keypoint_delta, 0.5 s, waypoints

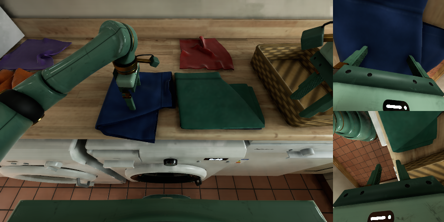R 308 250 188, 0 100 -1, 12 1 99, 41. L -119 398 343, 1 100 0, -4 0 -100, 110. Base. Head 0 56. Camera 1339, 0 83 56, 100 0 0

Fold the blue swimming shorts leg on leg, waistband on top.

L500505500501500504500500495 B500500500
